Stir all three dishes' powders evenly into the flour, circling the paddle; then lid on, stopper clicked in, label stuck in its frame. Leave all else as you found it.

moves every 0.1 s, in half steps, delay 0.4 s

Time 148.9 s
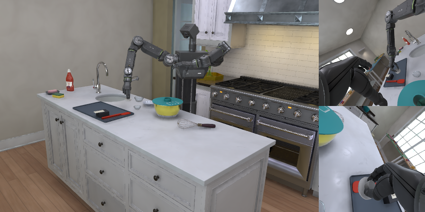C517 R444645785499600500502500400018t513523604i519553605m505555606r492534548l482534544e455546856 L536590756442581509581558489080t513511603i518411604m503410605r490411602l476412586e626551802

R628466477498454498500
R628474475498454498500
R630480475498454498500r499501499
R630488475500454498500
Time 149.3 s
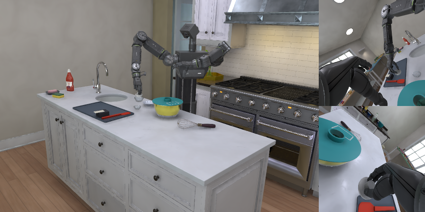C517 R466635781499600500527500404018t513523604i519553605m505555605r492535548l482535543e462536852 L536590756442581509581558489080t513511603i518411604m503410605r490411602l476412586e626551802

R632494475500454498500
R628496477500454498500
R622498478498456498500e520510430
R601498481498464498500e516512440
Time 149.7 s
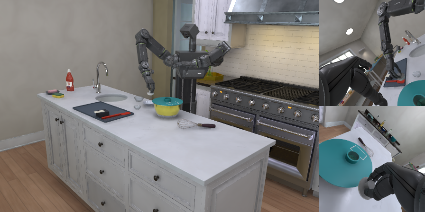C517 R488631776499600500553500415018t513523604i519553605m505555605r492536547l482535543e467532844 L536590756442581509581558489080t513511603i518411604m503410605r490411602l476412586e626551802

R577498486498474498500
R545496492498484498500t499511497
hold
hold
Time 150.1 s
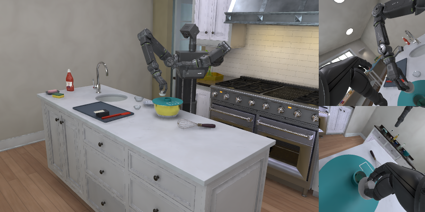C517 R511630771499600500575501433018t513523604i519553605m505555605r491536547l482535543e472531831 L536590756442581509581558489080t513511603i518411604m503410605r490411602l476412586e626551802

R502498502
hold
hold
hold
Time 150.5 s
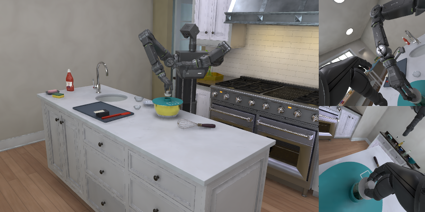C517 R518630769499600500581500441018t512523604i519553605m505555605r491536547l482535543e474532825 L536590756442581509581558489080t513511603i518411604m503410605r490411602l476412586e626551802

hold
R502498502
hold
hold
hold
R502498502
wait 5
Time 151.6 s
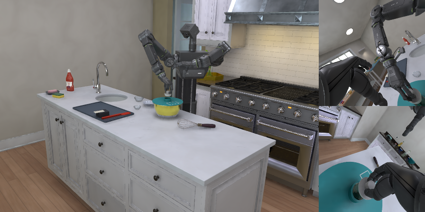C517 R518630769500600500581500441018t512523604i519553605m505555605r491536547l482535543e474532825 L536590756442581509581558489080t513511603i518411604m503410605r490411602l476412586e626551802

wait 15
R501508506
R501516510
R501524510
R501526510
R501526506
R503524506
R501516504
hold
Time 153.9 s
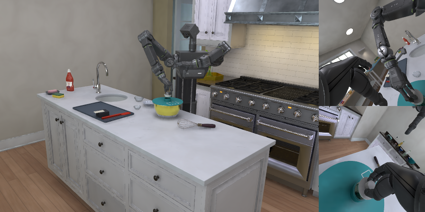C517 R518632770500600500581500441018t512523604i519553605m505555605r491536547l482535543e473534824 L536590756442581509580558489080t513511603i518411604m503410605r490411602l476412586e626551802

hold
hold
hold
hold
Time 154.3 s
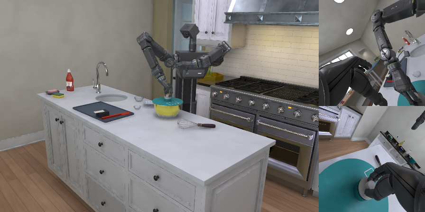C517 R518637770500600500581500441018t512524604i519553605m505555605r491536547l482535543e471537822 L536590756442581509581558489080t513511603i518411604m503410605r490411602l476412586e626551802

R502504502
R502512502
R502516502
R502518502t502511497m500492497
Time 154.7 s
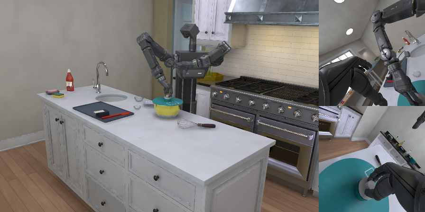C517 R518638770500600500581500441018t512523604i519553605m505555605r491536547l482535543e471538822 L536590756442581509580558489080t513511603i518411604m503410605r490411602l476412586e626551802

R501522504
R500526502t502512497m500494499
hold
hold
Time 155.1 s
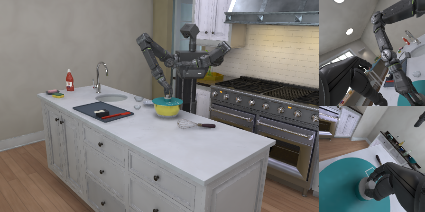C517 R518639770500600500581500441017t512523604i519553605m505555605r491536547l482535543e470539821 L536590756442581509581558489080t513511603i518411604m503410605r490411602l476412586e626551802

hold
R499518504t502510498i500497499m500495499
R499510504t501504500i500499500m500498500
R499504504t500499500i500501500m500501500
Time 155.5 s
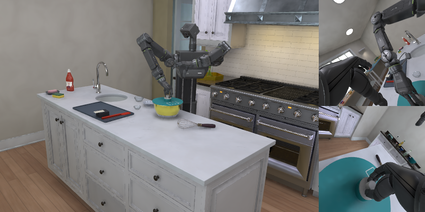C517 R518639770500600499581500441017t511523604i519552605m505555605r491536547l482535543e470539820 L536590756442581509580558489080t513511603i518411604m503410605r490411602l476412586e625551802

R499498504
R499496504t500497500i500502500m500502500
R501490504t500497500i500503500m500502500
R501478504t500495500i500507500m500505500r500500501l500500501
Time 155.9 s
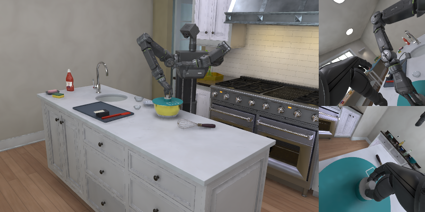C517 R518639770499600500581500441017t511523604i519552604m505555605r491536547l482535543e471539821 L536590756442581509580558489080t513511603i518411604m503410605r490411602l476412586e625551802

R502466502t501493500i500511500m500508500r500499503l500499503
R504450503r501497504l500499502
R504444503r500499505l501498504
R503456504t501498501i500501501l500500503
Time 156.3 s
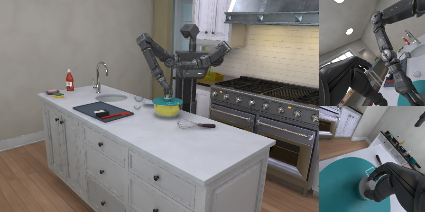C517 R518639770500600500581500441023t511520604i519555605m505558605r491536547l482535543e471539822 L536590755442581509581558489080t513511603i518411604m503410605r490411602l476412586e625551802

Rr500500502
Rm501500500r500500502l500500501
Rl500500501
Rr500500502
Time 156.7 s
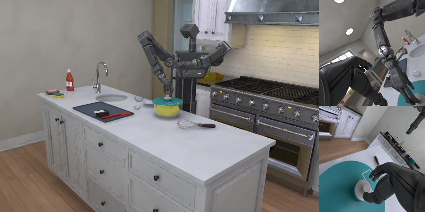C517 R518632770500600500581500441038t512514604i519565605m505565605r492533551l482534546e473533825 L536590756442581509580558489080t513511603i518411604m503410605r490411602l476412586e626551802

R502498502
Rl501499502
hold
Rl501500501
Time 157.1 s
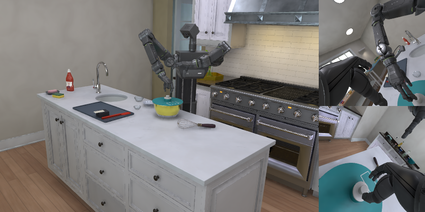C517 R518629771500600500581500441040t513513605i519565606m505566605r492534554l481534548e474531827 L536590756442581509581558489080t513511603i518411604m503410605r490411602l476412586e625551802

Rl501500500
hold
Rl500499500
hold
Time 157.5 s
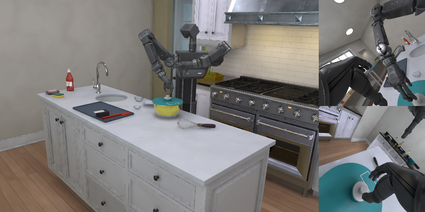C517 R518629771500600500581500441039t513513605i519565606m506566605r492534555l482533550e474531827 L536590756442581509580558489080t513511603i518411604m503410605r490411602l476412586e626551802

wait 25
B502502500
B506506500
B511510500
B515513500
B519517500
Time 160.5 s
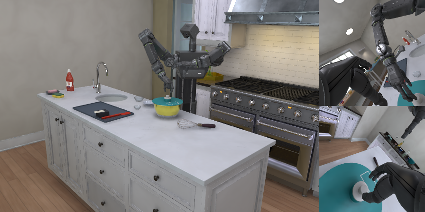C517 R518629771500600500581500441039t513513605i519565606m506566605r492534555l482532550e474531827 L536590756442581509581558489080t513511603i518411604m503410605r490411602l476412586e626551802

B523520500
B527524500
B531527500
B534530500
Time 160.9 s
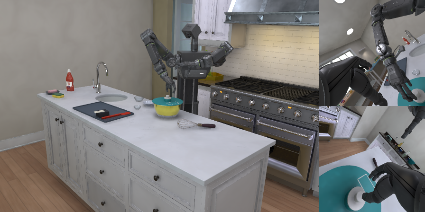C517 R524629766500600500581500441039t513513605i519565606m506566605r492534555l482532550e479531823 L541590751442581509581558489080t513511603i518411604m503410605r490411602l476412586e630551799

B537533500
B540536500
B543538500
B546540501
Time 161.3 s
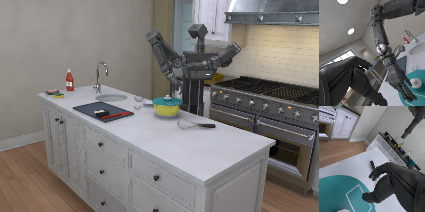C517 R536629756500600500581500441039t513513605i519565606m506566605r492534555l482532550e491531814 L553590741442581509581558489080t513511603i518411604m503410605r490411602l476412586e642551789

B548543501
B550545500
B552546500
B553547500
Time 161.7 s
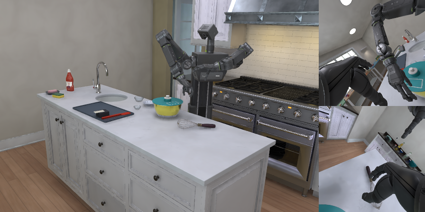C517 R554629741500600500581500441039t513513605i519565606m506566605r492534555l482532550e508531799 L572590726442581509581558489080t513511603i518411604m503410605r490411602l476412586e659551774

B554548500
B555549500
B556550500
B556550500
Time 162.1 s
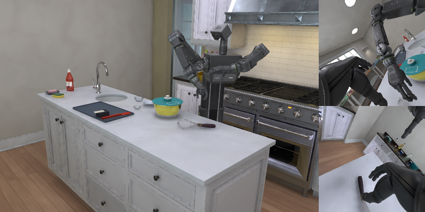C517 R574629724500600500581500441039t513513605i519565606m506566605r492534555l482532550e530531781 L592590710442581509581558489080t513511603i518411604m503410605r490411602l476412586e682551756

B556549500
B555549501
B554549501
B553548500
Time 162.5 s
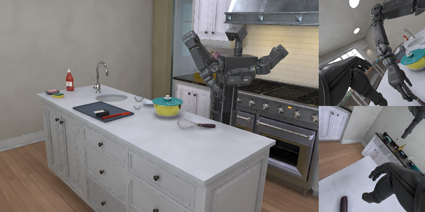C517 R602629702500600500581500441039t513513605i519565606m506566605r492534555l482532550e555531761 L619590687442581509581558489080t513511603i518411604m503410605r490411602l476412586e706551736

B552546500
B551544500
B549543500
B546541500
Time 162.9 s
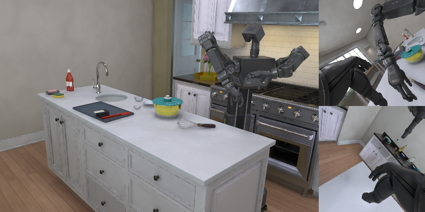C517 R624629684500600500581500441039t513513605i519565606m506566605r492534555l482532550e580531740 L641590669442581509581558489080t513511603i518411604m503410605r490411602l476412586e731551716

B543538500
B540536500
L499498506500500500500 B537533500
B534530500
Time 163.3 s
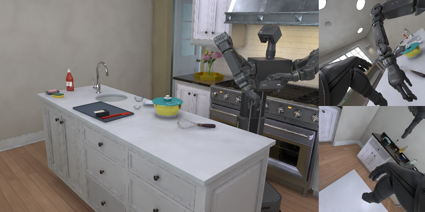C517 R649629663500600500581500441039t513513605i519565606m506566605r492534555l482532550e602531721 L667590648442581509581558489080t513511603i518411604m503410605r490411602l476412586e754551697

L501498504 B531527500
B528525500
B524521500
B519517500
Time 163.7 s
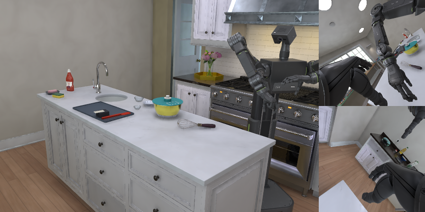C517 R667629649500600500581500441039t513513605i519565606m506566605r492534555l482532550e621531707 L684590634442581509580558489080t513511603i518411604m503410605r490411602l476412586e772551682

B515513500
B511510500
B507506500
hold
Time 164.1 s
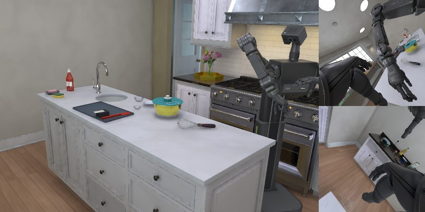C517 R678629639500600500581500441039t513513605i519565606m506566605r492534555l482532550e633531696 L695590625442581509580558489080t513511603i518411604m503410605r490411602l476412586e784551672

B503503496
B508507487
B515513477
B522517469
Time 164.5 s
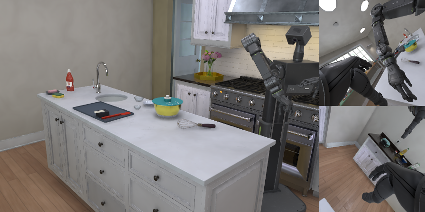C517 R683629635500600500581500441039t513513605i519565606m506566605r492534555l482532550e638531692 L700590620442581509580558489080t513511603i518411604m503410605r490411602l476412586e790551667

B528522460
B533526452
B538530444
B543533438
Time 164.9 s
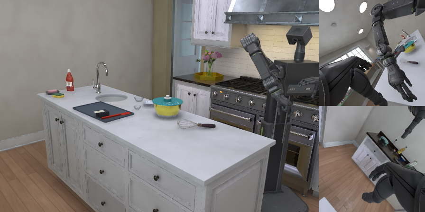C517 R681629635500600500578500437039t513513605i519565606m506566605r492534555l482532550e640531692 L698590619443581511580558485080t513511603i518411604m503410605r490411602l476412586e790551662

B547535432
B551537427
B554540423
B556542421
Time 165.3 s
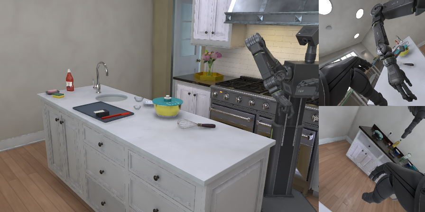C517 R680629631500600500569500428039t513513605i519565606m506566605r492534555l482532550e646531694 L694590613445581519577558476080t513511603i518411604m503410605r490411602l476412586e791551643

B557542419
B558542418
B557541418
B556541420
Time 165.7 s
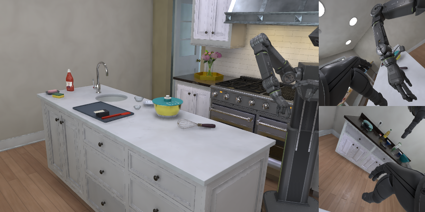C517 R674629626500600500549500413039t513513605i519565606m506566605r492534555l482532550e655531695 L684590605451581532569558457080t513511603i518411604m503410605r490411602l476412586e785551615

B554540422
B552538426
B549536430
B545534436
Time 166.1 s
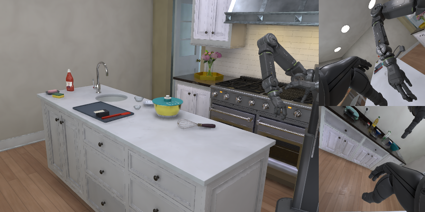C517 R668629622500600500530500404039t513513605i519565606m506566605r492534555l482532550e666531694 L673590600459581542558558443080t513511603i518411604m503410605r490411602l476412586e772551584

B540531442
B534527450
B529522457
B523518466
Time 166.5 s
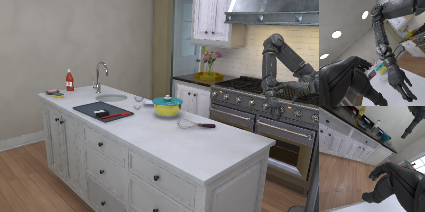C517 R661629620500600500508500400039t513513605i519565606m506566605r492534555l482532550e675531691 L661590597469581550544558432080t513511603i518411604m503410605r490411602l476412586e754551560

B517514475
B511509484
B505504493
R504498503
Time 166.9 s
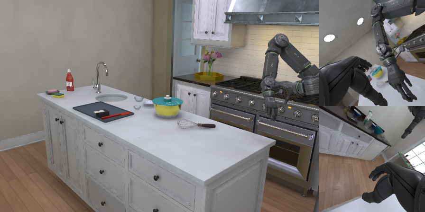C517 R656629620500600500492500400039t513513605i519565606m506566605r492534555l482532550e681531687 L652590597477581554533558426080t513511603i518411604m503410605r490411602l476412586e739551545

hold
hold
hold
hold
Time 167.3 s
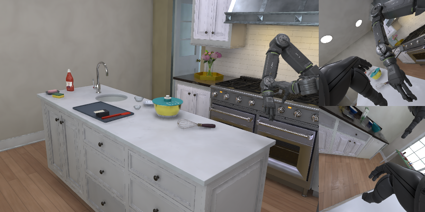C517 R654629620500600500487500401039t513513605i519565606m506566605r492534555l482532550e683531686 L649590597480581555529558424080t513511603i518411604m503410605r490411602l476412586e733551541

hold
hold
hold
hold
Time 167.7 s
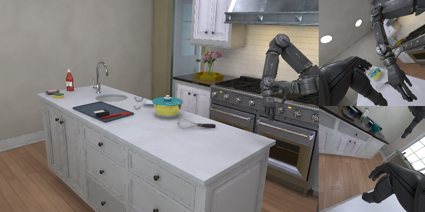C517 R654629620500600500487500401039t513513605i519565606m506566605r492534555l482532550e683531686 L649590598480581555529558424080t513511603i518411604m503410605r490411602l476412586e733551541

hold
B503500500
B506501500
B510502500
